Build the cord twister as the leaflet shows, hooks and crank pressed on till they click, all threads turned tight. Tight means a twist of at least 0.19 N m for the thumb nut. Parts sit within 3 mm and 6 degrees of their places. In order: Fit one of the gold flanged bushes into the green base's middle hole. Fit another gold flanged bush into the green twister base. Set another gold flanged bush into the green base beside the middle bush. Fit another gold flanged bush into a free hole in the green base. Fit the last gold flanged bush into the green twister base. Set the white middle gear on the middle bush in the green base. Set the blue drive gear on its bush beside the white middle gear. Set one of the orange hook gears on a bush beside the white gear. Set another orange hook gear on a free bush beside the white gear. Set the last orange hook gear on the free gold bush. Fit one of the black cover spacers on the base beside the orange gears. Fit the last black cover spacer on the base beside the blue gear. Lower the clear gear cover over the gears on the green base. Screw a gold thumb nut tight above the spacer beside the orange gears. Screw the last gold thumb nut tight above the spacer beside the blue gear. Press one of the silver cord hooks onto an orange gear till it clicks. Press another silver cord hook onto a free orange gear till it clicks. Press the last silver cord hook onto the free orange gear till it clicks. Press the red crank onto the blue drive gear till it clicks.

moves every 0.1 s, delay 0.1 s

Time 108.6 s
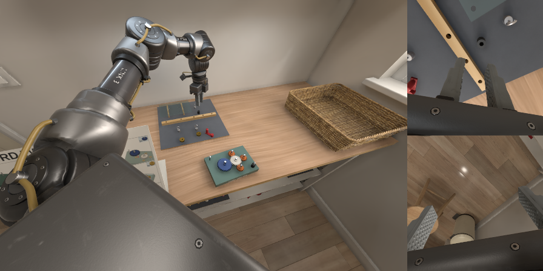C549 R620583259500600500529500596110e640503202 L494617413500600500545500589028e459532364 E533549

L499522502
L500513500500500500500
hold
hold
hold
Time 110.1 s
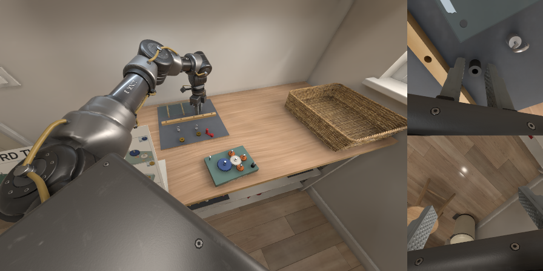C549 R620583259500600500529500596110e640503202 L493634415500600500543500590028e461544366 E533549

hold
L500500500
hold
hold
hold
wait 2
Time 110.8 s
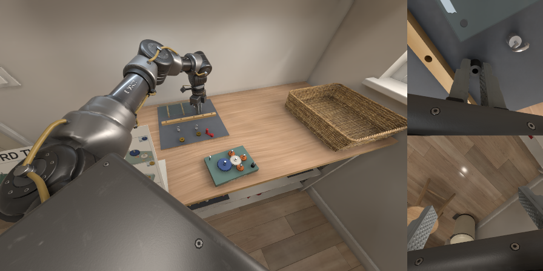C549 R620583260500600500529500596110e640503202 L493634415500600500543500590014e461544366 E533549

L500492500
L500481499
L501465494501502500500
L502458485500506501500
L505468467500515501500
L508485448499523500500
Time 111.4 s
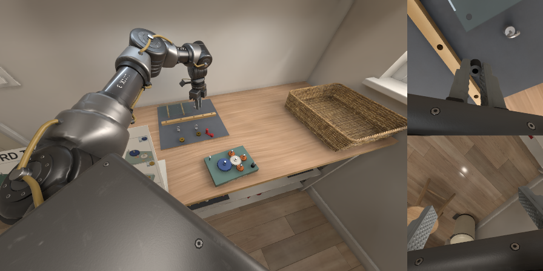C549 R620583259500600500529500596110e640503202 L493622413500600501546499589014e457536365 E533549

L510497437499527500500
L511500435499528500500
L511501433499529500500
L512500433499529500500
L512500433499529500500
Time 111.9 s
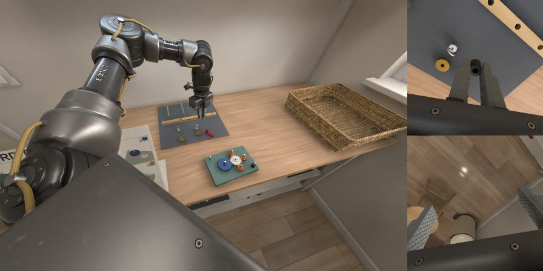C549 R620583259500600500529500596110e640503202 L498618384500600501580500560014e445529364 E533549

L511500433499530500500
L511501433499530500500e517492498
L511501434499529500500
L511500436499528500500
L511501439498526501500
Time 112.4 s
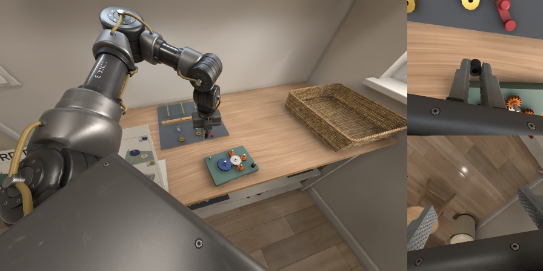C549 R620583259500600500529500596110e640503202 L505618347500600502600499508014e453525363 E533549

L508503454498520501500
L505505471499513500500
L502504486
L501502495499502500500
hold
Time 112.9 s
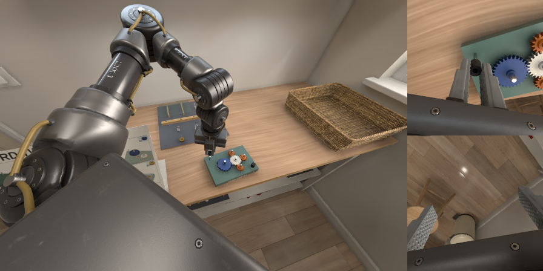C549 R620583260500600500529500596110e639503202 L507619330500600500598500483014e462525362 E533549

hold
hold
L500503500
L500507500
L500508500
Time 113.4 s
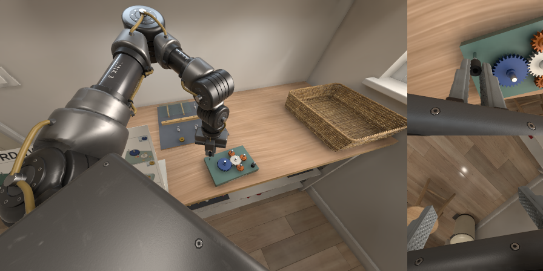C549 R620583260500600500529500596110e639503202 L508620330500600500598500482014e462525362 E533549

L500508500
L500511500
L500516500e505510502
L500517500
L500514500
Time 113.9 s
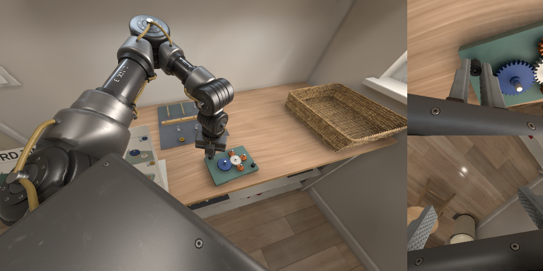C549 R620583260500600500529500596110e640503202 L508626330500600500598500482014e464530363 E533549

L500508500
hold
L500500500501500500500
hold
hold
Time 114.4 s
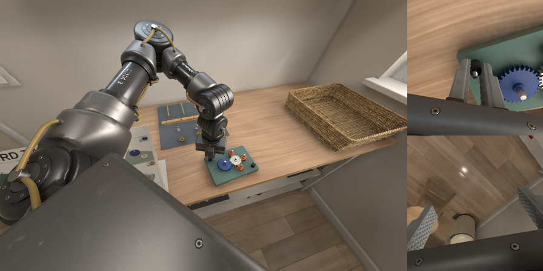C549 R620583260500600500529500596110e640503202 L508629330500600500598500482014e466532364 E533549

L500500500500500500511
hold
hold
hold
hold
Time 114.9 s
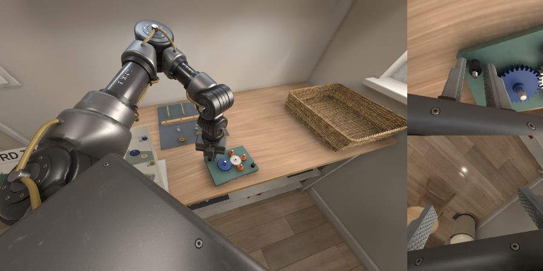C549 R620583260500600500529500596110e639503202 L508629330500600500598500482025e466532363 E533549

hold
L500491500
L500482500
L500477500
L499479499
L500486500
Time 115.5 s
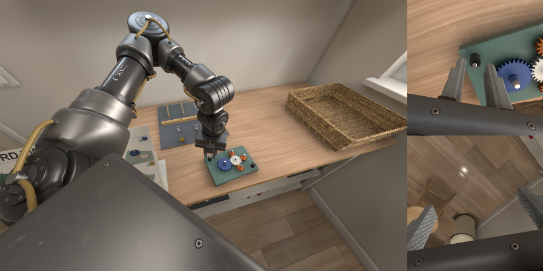C549 R620583260500600500529500596110e640503202 L508623330500600501598500482025e464528363 E533549

L500495500
hold
hold
R498502508502503500460 L502500506500500499475
R495505519504506500460 L504500514501500499500
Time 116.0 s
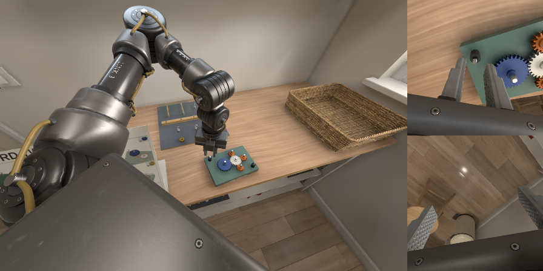C549 R620583260500600500529500596110e639503202 L508620330500600500598500482025e463525362 E533549

R491510537506510500460 L506500524503501498500
R487514552509514500460 L508500532504501498500
R485517562511518501460 L511500539505501497500e492500501
R484517566512519502460 L513500544506501497500e493500501
R484517567513520503460 L514500547507502496500e493502501
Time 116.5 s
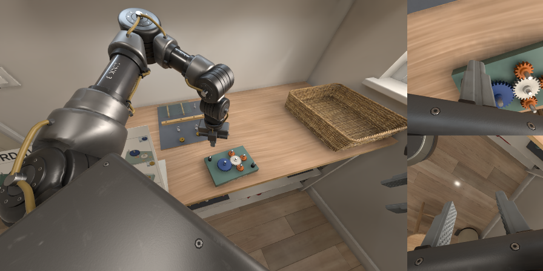C549 R614591286501599515553487584040e639507221 L513620347504600507598497481000e459526363 E533549

R484518566513520503460 L514500548506502496500e492505502
R484518566514519504500 L514500549507502496500e494505502
R484517568514519505500 L514499550507501496500e498504501
R484517567514519506500 L515499550507501496500e500504501
R484517567513519506500 L515499550507501496500e502505501
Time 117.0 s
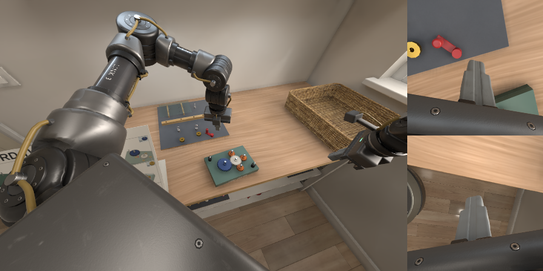C549 R606599320502593536579476557000e634515244 L520620372511598518597493477000e457528364 E533549

R484517567513518507500 L515500550507502496500
R484516567514518508500 L514500550507502496500
R484516566514517508500 L514499550507501496500
R485516566514517509500e479530536 L515499549507501496500
R485516566514516510500e476531535 L516499548507502497500
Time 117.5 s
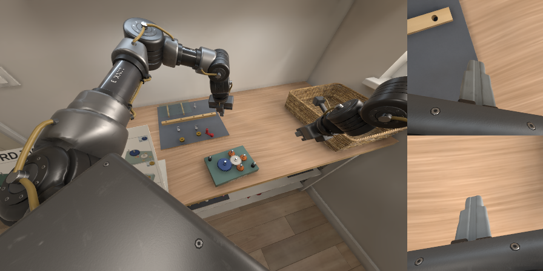C549 R598607350503585553594479528000e627527261 L526620396517595527596490474000e459531364 E533549

R485516566514516511500 L515499548507502497500
R484516566514516511500 L515499548507501496500
R484516566514515512500 L514500545507501496500
R484515564514514512500 L513500540506501497500
R486513558513512511500 L511500534506501497500
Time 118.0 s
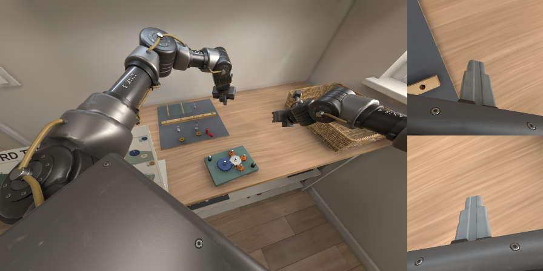C549 R590616383504572569600496498000e612545278 L533620420523590537595488471000e466537364 E533549

R490509543510509508500 L509499526
R494505528507506506500 L506500518503501499500
R497502514 L504500509502500499500
L502500502
hold
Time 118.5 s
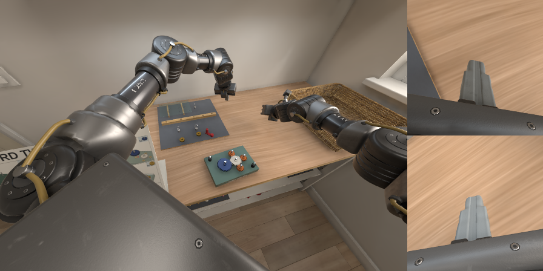C549 R586620400505564577599509487000e596558287 L536620430525587542594488469000e473541363 E533549

hold
R500499500501501500500
hold
R500500500500500500500
B500500504
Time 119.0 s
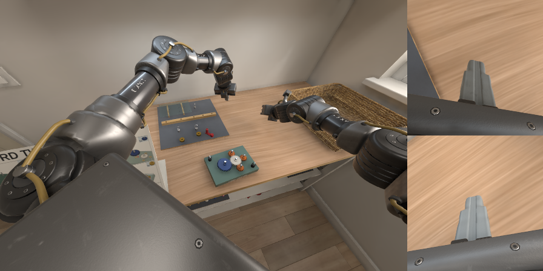C549 R586620400505563577599509486000e596559287 L536620430525587542594488469000e473541363 E533549

B500500514
B500500529
R497499501 L497500501 B500500543
B500500556
R497499501 L497500501 B500500566
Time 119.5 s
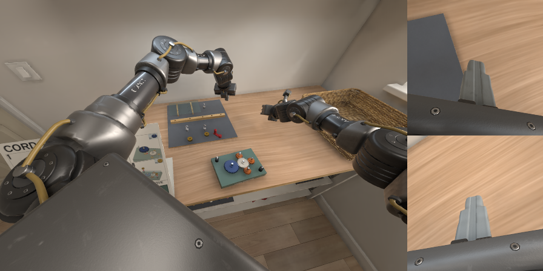C549 R586620400505563577599509486000e597559285 L536620430525587542594488470000e475541364 E533549

L498499500 B500500572
B500500575
R499499500 B500500574
B500500572
B500500563
